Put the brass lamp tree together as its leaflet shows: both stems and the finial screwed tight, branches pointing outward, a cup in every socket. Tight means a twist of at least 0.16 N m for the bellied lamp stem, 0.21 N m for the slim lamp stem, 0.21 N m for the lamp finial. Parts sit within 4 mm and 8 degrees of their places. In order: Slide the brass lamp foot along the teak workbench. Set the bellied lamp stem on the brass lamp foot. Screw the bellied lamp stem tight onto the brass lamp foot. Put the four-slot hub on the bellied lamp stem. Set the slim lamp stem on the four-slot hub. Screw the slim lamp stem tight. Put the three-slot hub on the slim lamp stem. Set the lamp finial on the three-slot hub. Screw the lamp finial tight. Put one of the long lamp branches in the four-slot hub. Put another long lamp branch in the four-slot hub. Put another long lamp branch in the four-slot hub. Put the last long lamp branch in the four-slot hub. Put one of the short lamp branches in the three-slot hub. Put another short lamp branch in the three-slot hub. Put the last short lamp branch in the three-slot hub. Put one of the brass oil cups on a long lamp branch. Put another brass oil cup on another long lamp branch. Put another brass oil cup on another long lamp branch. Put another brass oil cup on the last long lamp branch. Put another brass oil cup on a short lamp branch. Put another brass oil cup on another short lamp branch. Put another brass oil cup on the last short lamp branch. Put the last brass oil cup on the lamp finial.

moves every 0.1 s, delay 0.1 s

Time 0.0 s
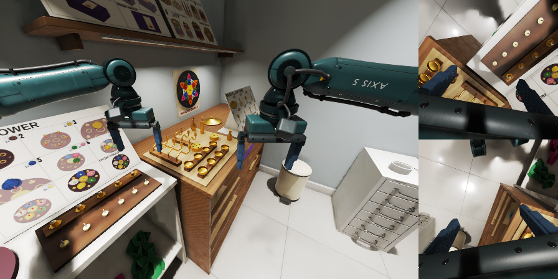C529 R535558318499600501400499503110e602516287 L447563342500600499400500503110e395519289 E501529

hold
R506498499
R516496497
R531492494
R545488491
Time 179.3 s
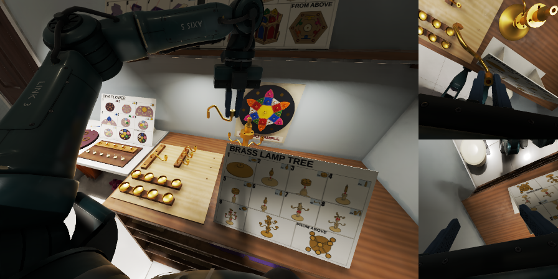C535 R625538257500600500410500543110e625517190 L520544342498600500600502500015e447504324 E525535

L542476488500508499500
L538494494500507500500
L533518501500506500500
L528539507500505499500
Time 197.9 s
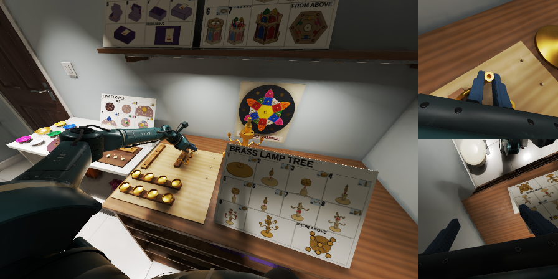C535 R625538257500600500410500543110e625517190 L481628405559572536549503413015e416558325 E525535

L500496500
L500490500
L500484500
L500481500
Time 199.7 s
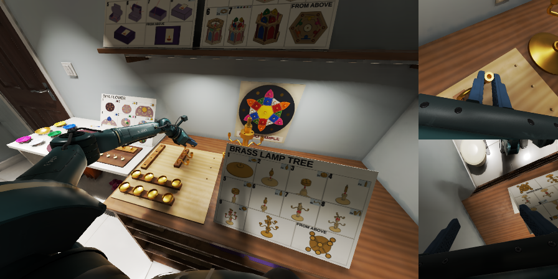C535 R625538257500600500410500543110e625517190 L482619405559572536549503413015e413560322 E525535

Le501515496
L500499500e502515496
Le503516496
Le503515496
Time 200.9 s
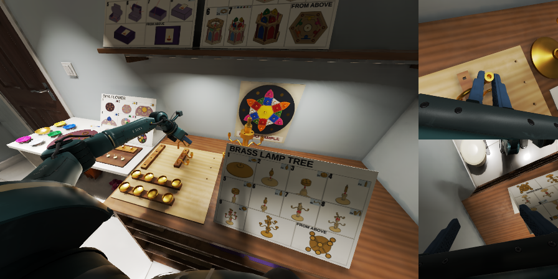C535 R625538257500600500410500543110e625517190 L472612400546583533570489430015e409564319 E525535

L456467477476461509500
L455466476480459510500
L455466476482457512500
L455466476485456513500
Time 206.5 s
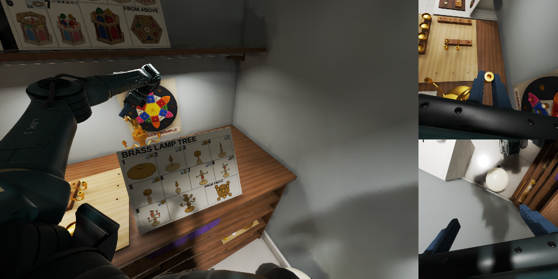C535 R625538257500600500410500543110e625517190 L407567389429569487481499598015e419529326 E525535

hold
L501500500
hold
hold
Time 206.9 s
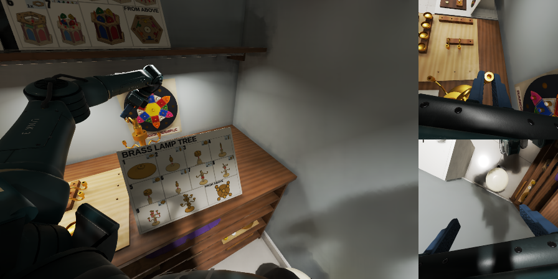C535 R625538257500600500410500543110e625517190 L408568388429569487481499598015e418529326 E525535

L502501501
L502503502500502500500
L501504502
L500505501
L500505501
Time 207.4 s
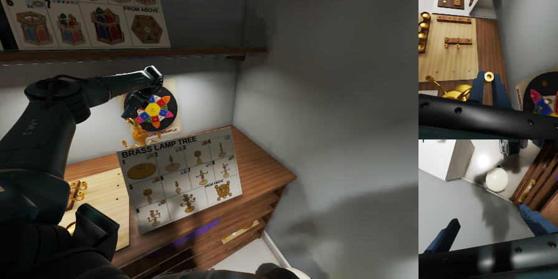C535 R625538257500600500410500543110e625517190 L408569389429569488483499599015e418529326 E525535

L500504500500501500500
L500504500
L500504500
L500505500
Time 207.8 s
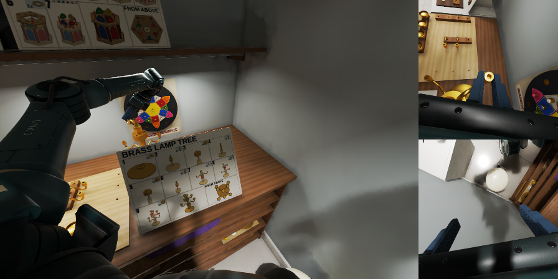C535 R625538257500600500410500543110e625517190 L408571389429569489484499599015e418530326 E525535

L500505500
hold
hold
hold
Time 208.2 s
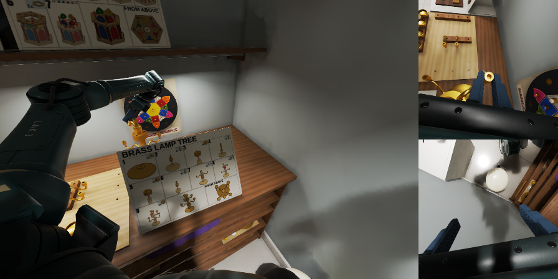C535 R625538257500600500410500543110e625517190 L408573389429569489484499599015e418531326 E525535

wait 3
L499500501
hold
L500500500
hold
L500501500
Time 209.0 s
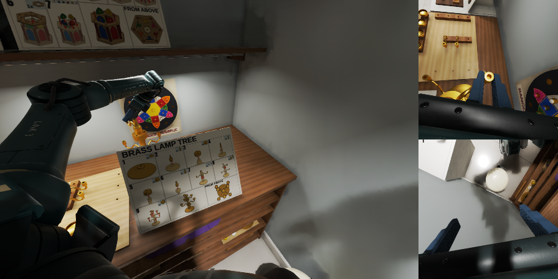C535 R625538257500600500410500543110e625517190 L408573389429569489484499599015e418531326 E525535

L499506500
L499511500
L499510500
L499505501500500500513
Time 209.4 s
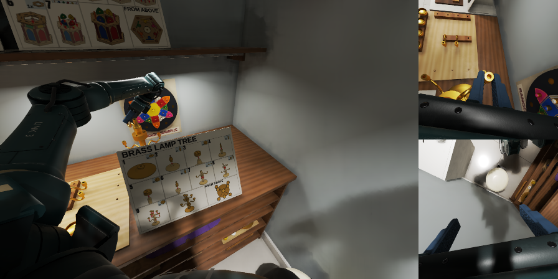C535 R625538257500600500410500543110e625517190 L408576389429570489484499599015e418532326 E525535

hold
hold
hold
hold
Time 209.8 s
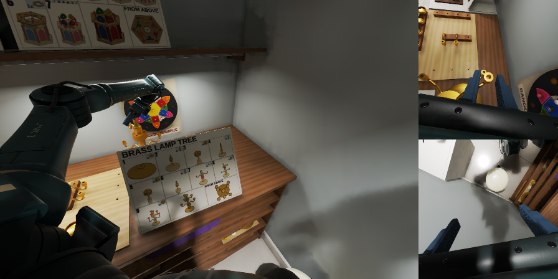C535 R625538257500600500410500543110e625517190 L408576389429570489484499599028e418532326 E525535

hold
L504493500
L510487501499500500500
L522484504497503498500
L533487507495506496500
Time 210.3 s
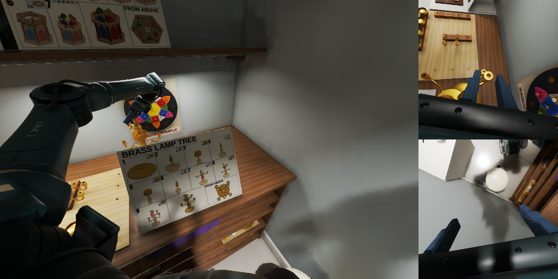C535 R625538257500600500410500543110e625517190 L409574389429570489484500599028e419531327 E525535

L542492508493509494500
L547498505491511492500
L543501493489514491500e512489501
L533501480488517489500e491483493
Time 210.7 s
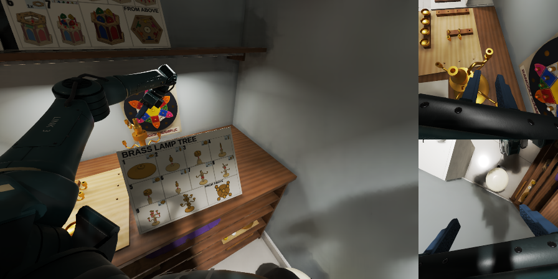C535 R625538257500600500410500543110e625517190 L426570392434574489496511599028e429529330 E525535

L519501463488519488500e467483484
L510502450488520487500e454484477
L505503443487521487500
L504503442488522487500
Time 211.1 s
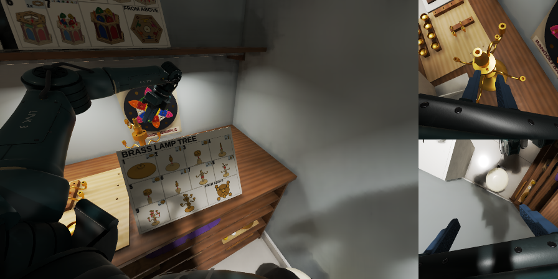C535 R625538257500600500410500543110e625517190 L436571376446584493529527592028e414522322 E525535

L503502452490518490500
L501501467493512493500
L501501483496506496500
L500501493
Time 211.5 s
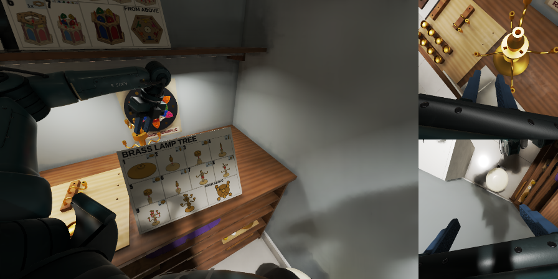C535 R625538257500600500410500543110e625517190 L437571360455589494552532579028e404525316 E525535

hold
L499500500500500500500
B500500501
B501500508
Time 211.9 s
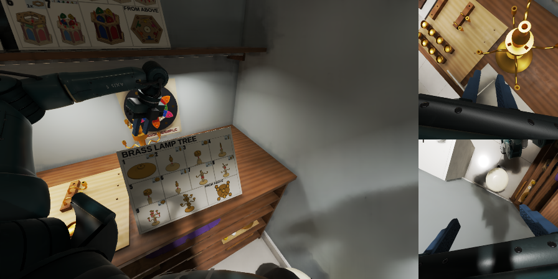C535 R625538257500600500410500543110e625517190 L437571358456589494554532578028e402525315 E525535

B502501520
B503502535
B503503549
B504504561
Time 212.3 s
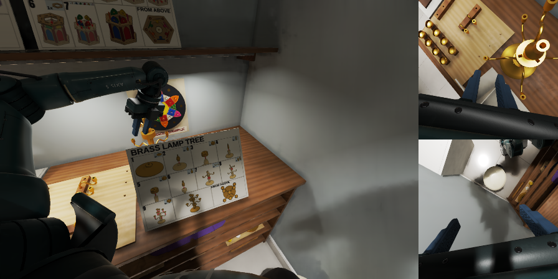C535 R625538257500600500410500543110e624517187 L437571358456589494554532578028e404525316 E525535

L500500500 B505504569
B506504574
B506504576
B506505576
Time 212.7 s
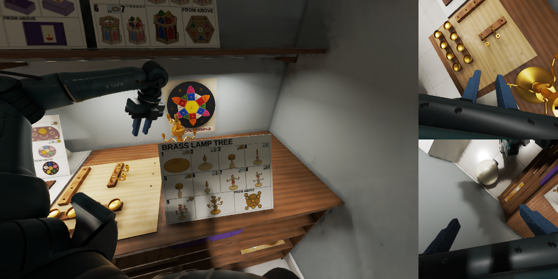C535 R625538257500600500410500543110e624517186 L437571358456589494554532578028e405525317 E525535

B505505571
B505504562
B504503552
B503502540
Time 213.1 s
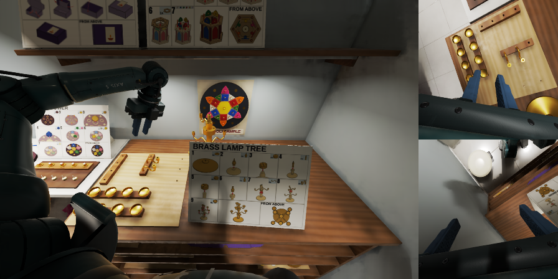C535 R625538257500600500410500543110e624517187 L437571358456590494554532578028e404525316 E525535

B502501526
B501500511
hold
hold
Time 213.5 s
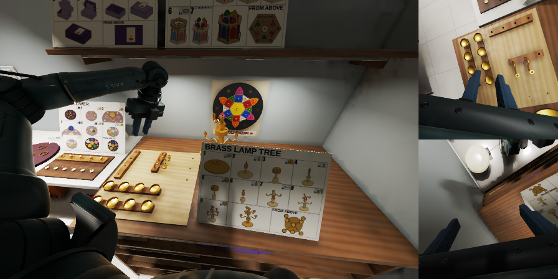C535 R625538257500600500410500543110e625517190 L437571358456589494554532578028e402525315 E525535

hold
hold
hold
hold
L502511503498506497500
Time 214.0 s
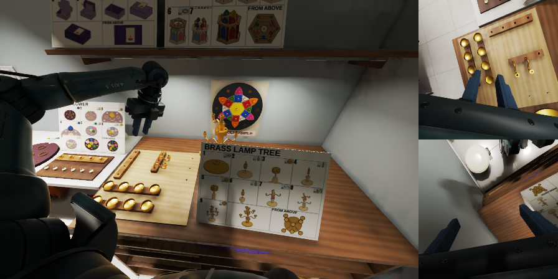C535 R625538257500600500410500543110e625517190 L437571358456589494554532578028e402525315 E525535

L505524508495513493500
L507540513493522489500
L510552517492529486500
L511558518492533485500
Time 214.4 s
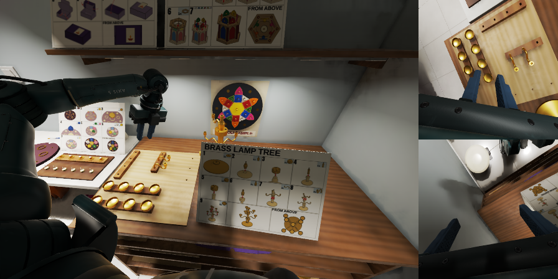C535 R625538257500600500410500543110e625517190 L439581361463593495569531565028e402528315 E525535

L512559518493535485500
L512558518496535485500e501514503
L511556518498534485500
L509545515499528488500
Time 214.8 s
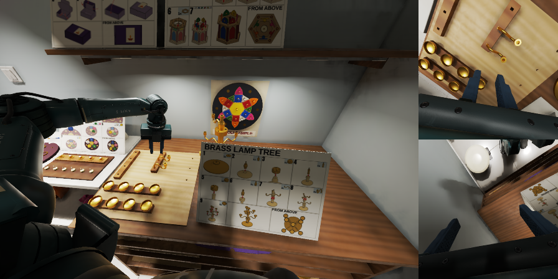C535 R625538257500600500410500543110e625517190 L444608369484599499598516515028e402537317 E525535

L507532511500520491500
L504516506501511495500
hold
hold
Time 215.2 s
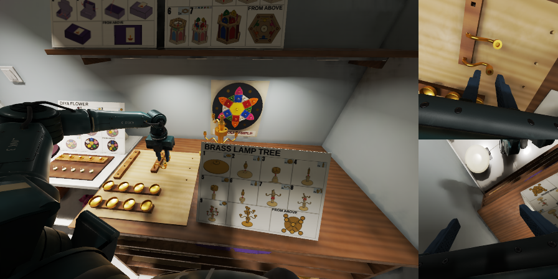C535 R625538257500600500410500543110e625517190 L446619373494600501599506490028e403540318 E525535

hold
L501503500
L501506500
L500510500
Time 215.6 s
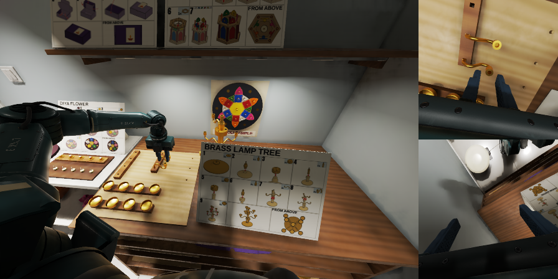C535 R625538257500600500410500543110e625517190 L446620373495600501599505490028e403540318 E525535

L499514500
L500516499499501500500
L500515499
L500512500
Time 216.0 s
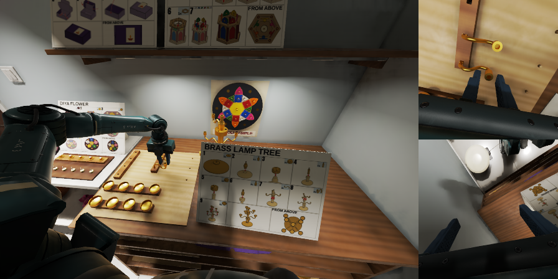C535 R625538257500600500410500543110e625517190 L446625372495600500599505490028e404541319 E525535

L500508500
L500504500
hold
hold
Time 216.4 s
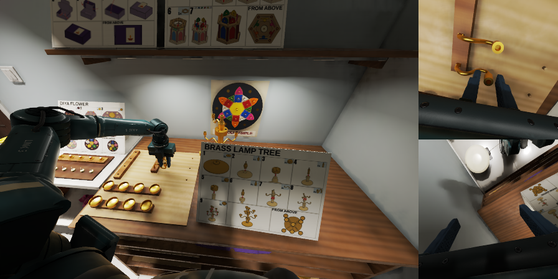C535 R625538257500600500410500543110e625517190 L446629372495600500599505489028e405543320 E525535

L500500500500500500472
hold
hold
hold
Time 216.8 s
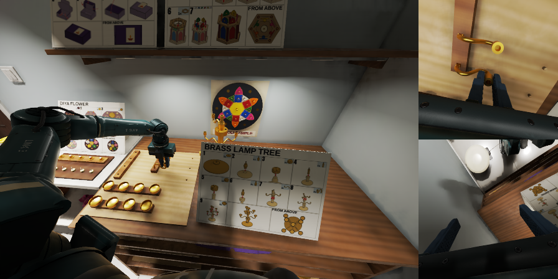C535 R625538257500600500410500543110e625517190 L446629372495600500599505489016e405543320 E525535

L500499500
L500496500
L500492500
L500486500
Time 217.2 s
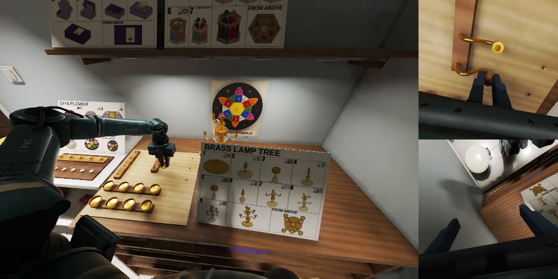C535 R625538257500600500410500543110e625517190 L446628372495600500599505489015e405542319 E525535

L501481499500502500500
L506476499500508500500
L513472498499515500500e501489500
L524466495499527500500e506487504
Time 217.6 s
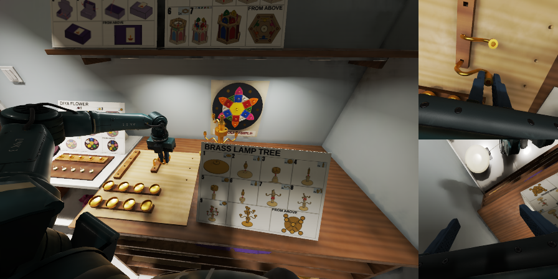C535 R625538257500600500410500543110e625517190 L448619372495600501598505482015e404541318 E525535

L532461494498537500500e510485506
L537459493498542500500e514485508
L539458493498544499500
L538458493498545499500
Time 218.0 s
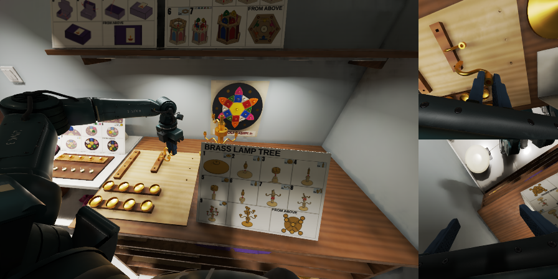C535 R625538257500600500410500543110e625517190 L463601369496600501570503428015e409533321 E525535

L538458493498545499500
L539458494499545499500
L539459494499545499500e526481509
L538458494499545500500
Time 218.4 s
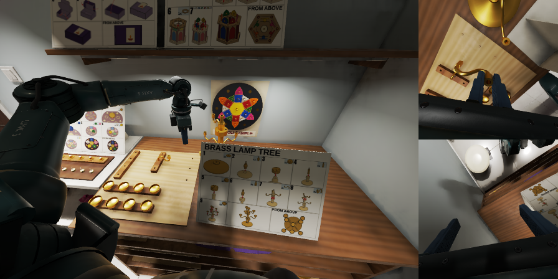C535 R625538257500600500410500543110e625517190 L480583367498600500512500401015e418527325 E525535

L539458493499545500500
L537462494500542499500
L534468497500538499500
L528483504500527499500
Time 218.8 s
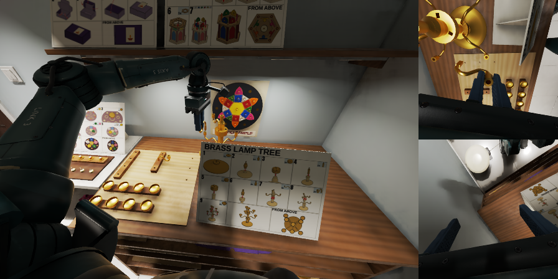C535 R625537257500600500410500543110e625517190 L495567364499600500453500412015e430520328 E525535

L522497509500516499500
L514506511500507500500
L508507509
L504505505
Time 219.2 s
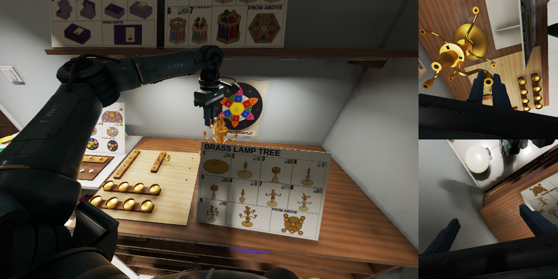C535 R625538257500600500410500543110e625517190 L502567368499600500440499420015e437520329 E525535

hold
L500500501
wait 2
L500502500
L500504500
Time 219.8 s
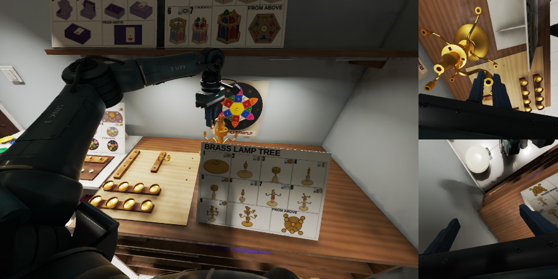C535 R625538257500600500410500543110e625517190 L502569369499600500441500420015e439521330 E525535

L500505501
L500505501500500499500
L501506500
L501506500
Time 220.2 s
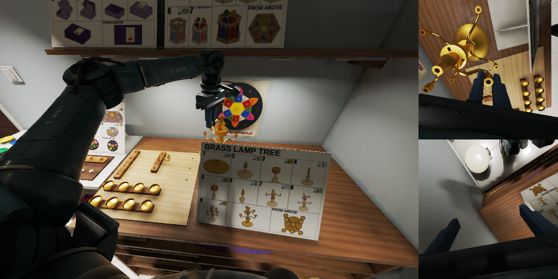C535 R625538257500600500410500543110e625517190 L502570369499600500441500420015e438522330 E525535

L500505500
L500505500
L500505500
L500505500
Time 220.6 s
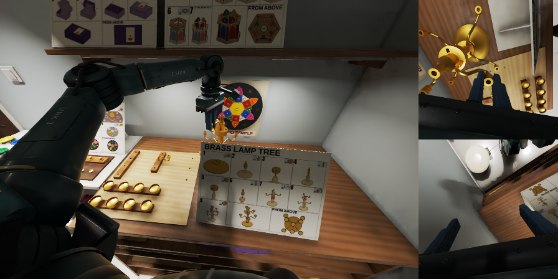C535 R625538257500600500410500543110e625517190 L502573369500600500441500420015e438523330 E525535

L500503500
hold
hold
L500506500
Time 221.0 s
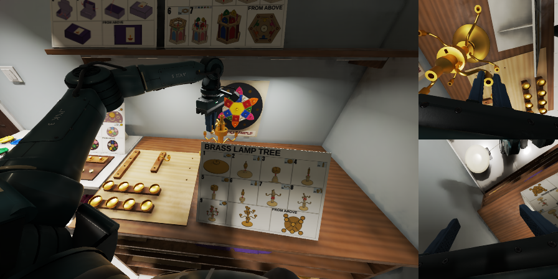C535 R625538257500600500410500543110e625517190 L502574369500600500441500420015e438523331 E525535

L500511500
L500510500
L500505500500500500513
hold
